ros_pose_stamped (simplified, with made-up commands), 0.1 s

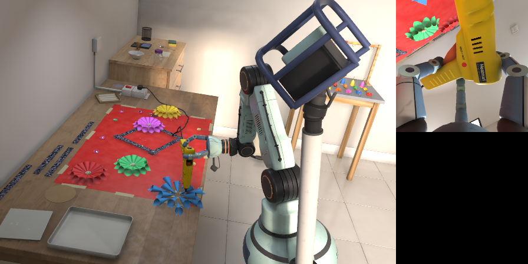R 327 -265 926, 97 20 -12, 0 50 86, 66, tips 0 -46 146, 57 33 147, -11 3 144. Base. Camera 218 1137 1722, 4 -89 -45, -99 -11 13
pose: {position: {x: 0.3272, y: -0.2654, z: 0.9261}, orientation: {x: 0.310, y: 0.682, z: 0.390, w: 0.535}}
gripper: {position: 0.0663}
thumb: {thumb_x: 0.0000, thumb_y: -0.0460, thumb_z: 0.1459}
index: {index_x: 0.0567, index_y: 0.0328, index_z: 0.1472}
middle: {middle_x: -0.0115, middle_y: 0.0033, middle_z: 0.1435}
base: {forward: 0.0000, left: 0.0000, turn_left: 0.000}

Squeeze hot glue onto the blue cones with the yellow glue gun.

pose: {position: {x: 0.3271, y: -0.2653, z: 0.9266}, orientation: {x: 0.311, y: 0.682, z: 0.391, w: 0.535}}
gripper: {position: 0.0506}
thumb: {thumb_x: 0.0000, thumb_y: -0.0176, thumb_z: 0.1384}
index: {index_x: 0.0206, index_y: 0.0095, index_z: 0.1443}
middle: {middle_x: 0.0119, middle_y: -0.0093, middle_z: 0.1267}
